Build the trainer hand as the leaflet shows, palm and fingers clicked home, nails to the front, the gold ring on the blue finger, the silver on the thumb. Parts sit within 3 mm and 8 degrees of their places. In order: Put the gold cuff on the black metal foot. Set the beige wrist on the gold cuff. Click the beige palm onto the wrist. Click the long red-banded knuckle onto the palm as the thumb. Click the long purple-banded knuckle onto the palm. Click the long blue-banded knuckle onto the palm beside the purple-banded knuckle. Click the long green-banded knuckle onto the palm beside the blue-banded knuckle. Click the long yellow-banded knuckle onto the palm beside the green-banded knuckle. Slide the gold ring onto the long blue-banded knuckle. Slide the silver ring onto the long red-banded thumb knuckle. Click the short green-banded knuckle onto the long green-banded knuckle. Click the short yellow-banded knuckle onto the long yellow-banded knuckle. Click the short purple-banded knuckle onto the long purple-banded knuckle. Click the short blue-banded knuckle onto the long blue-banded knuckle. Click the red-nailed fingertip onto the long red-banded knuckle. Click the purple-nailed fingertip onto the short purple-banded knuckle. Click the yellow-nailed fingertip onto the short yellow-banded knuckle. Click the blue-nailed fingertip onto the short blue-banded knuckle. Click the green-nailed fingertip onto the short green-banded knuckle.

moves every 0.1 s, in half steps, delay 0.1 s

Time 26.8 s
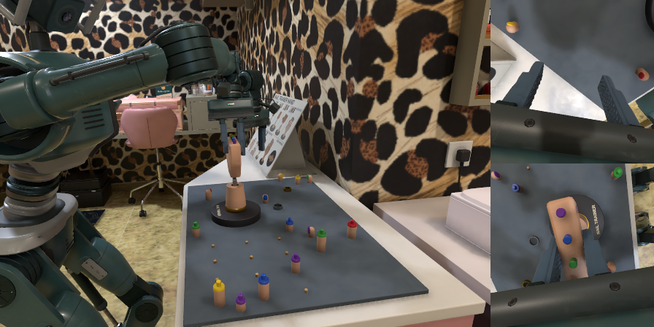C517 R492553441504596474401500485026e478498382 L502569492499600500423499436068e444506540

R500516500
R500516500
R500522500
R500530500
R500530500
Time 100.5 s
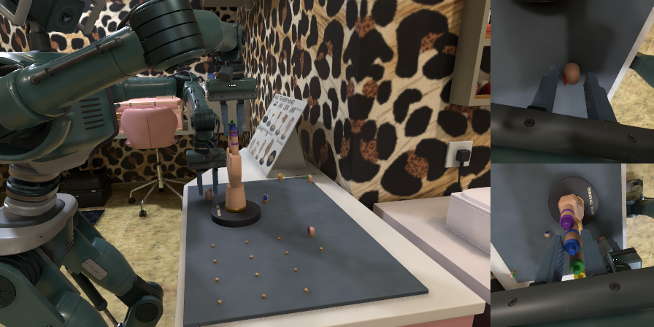C517 R492541439500600500401500484025e475491367 L468594471499600499402499481031e445517540

hold
hold
R500496500
R500476500e494482503
R501454499
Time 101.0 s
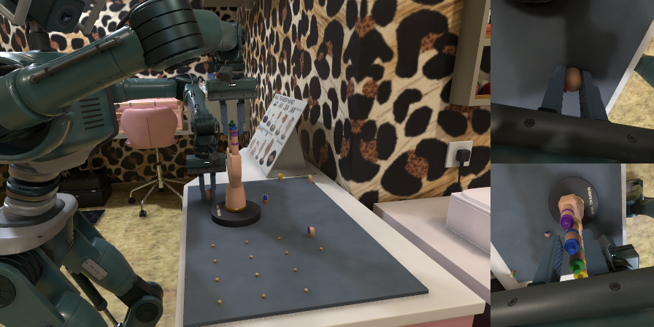C517 R492540439500600500401500484025e475491367 L468597471499600500402499481018e445518539

R507446496
R519450491 L503498500
R541474476 L503476500500496500500
R561504463500498500503e500502492 L503452497500486500500e499468501
R565542459e506526480 L507438493500464500500
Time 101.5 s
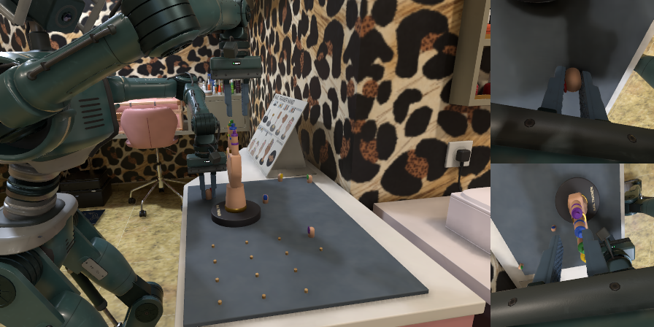C517 R497529436500600501401500484025e473486366 L469595471499600499402499480018e445517539

R562568461 L515434489500444500500
R562590464 L517436489500434500500
R562600464 L516438488501430501500
R561604463500498500500 L516440488501430501500
R562604461 L517440489500430500500
